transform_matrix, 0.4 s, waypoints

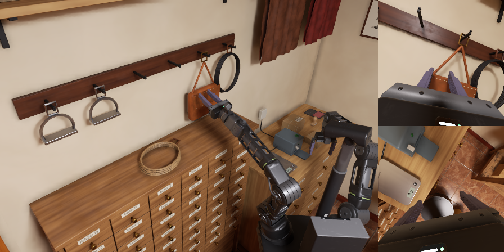R 548 -198 1068, 0 0 -100, 0 -100 0, 110. L 386 536 1545, 73 62 27, 63 -77 9, 44. Camera -914 543 2225, 83 5 -56, 5 -100 0
right matrix: 1.000 0.000 -0.001 0.548 0.000 -1.000 0.000 -0.198 -0.001 0.000 -1.000 1.068; gripper: 0.110
left matrix: -0.266 0.626 0.733 0.386 -0.106 -0.774 0.624 0.536 0.958 0.089 0.273 1.545; gripper: 0.044

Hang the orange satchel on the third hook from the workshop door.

right matrix: 1.000 0.000 0.000 0.549 0.000 -1.000 0.000 -0.198 0.000 0.000 -1.000 1.068
left matrix: -0.633 0.615 0.471 0.468 -0.084 -0.659 0.748 0.453 0.770 0.434 0.468 1.581
